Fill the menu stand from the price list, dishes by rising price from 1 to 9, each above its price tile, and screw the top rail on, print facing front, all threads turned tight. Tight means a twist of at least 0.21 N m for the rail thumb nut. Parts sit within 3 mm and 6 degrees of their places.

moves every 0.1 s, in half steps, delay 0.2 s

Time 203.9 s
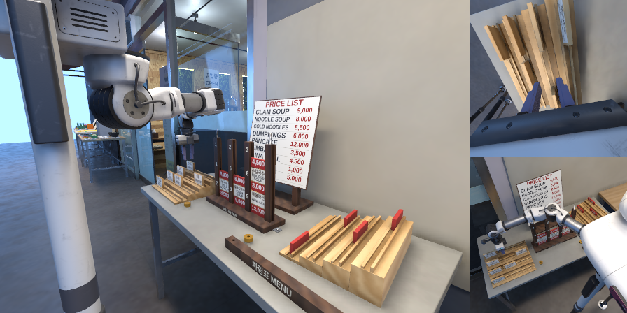C510 R437555542500600500580500560031e479484462

B499536501
B499530501
B499523501
B499514501
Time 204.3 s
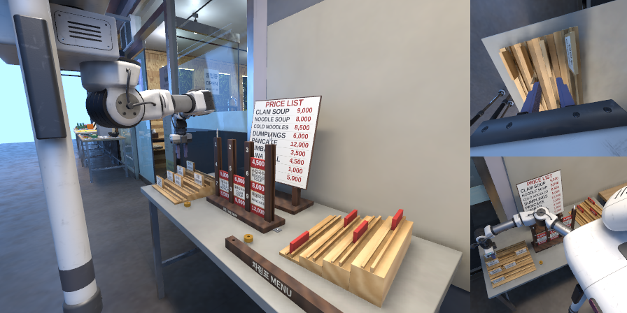C510 R426555554500600500580500560031e468484475

hold
hold
hold
hold
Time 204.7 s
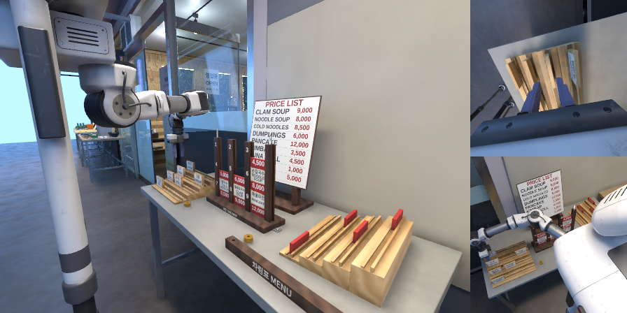C510 R421555560500600500580500560031e463484480

hold
hold
hold
R501514502
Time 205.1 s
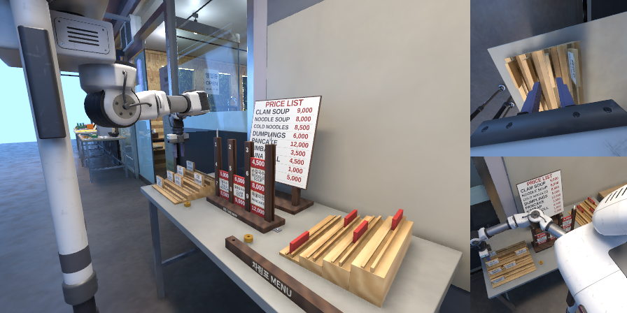C510 R422555559500600500580500560031e464484480

R503528505
R505538505
R505536503
R501524502
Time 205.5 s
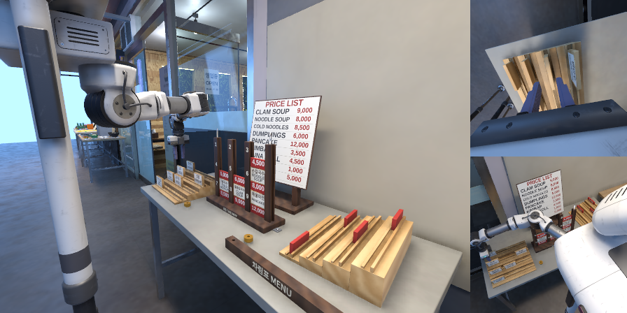C510 R422558560500600500580500560031e463485480

hold
hold
hold
hold
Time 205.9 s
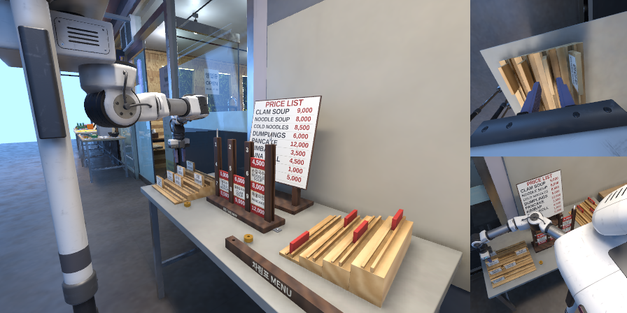C510 R423562560500600500580500560031e463488481

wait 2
R502510499
R502524499
R503542497
R502552499
R502548499
